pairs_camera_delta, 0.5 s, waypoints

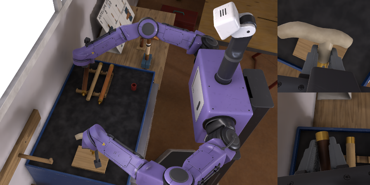R -274 -179 1572, -3 -6 100, 100 2 3, 24. L -191 226 1236, -18 32 93, 98 7 16, 25. Base. Camera 1237, 6 -60 -80

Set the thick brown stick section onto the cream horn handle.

R: position x=+20 y=+12 z=-75 rotation rx=+4.6 ry=-21.9 rz=-39.3 grip=-24 | L: position x=-3 y=-87 z=-10 rotation rx=+47.3 ry=-18.3 rz=-21.1 grip=-10 | base forward=+0 left=+0 turn_left=+0.0
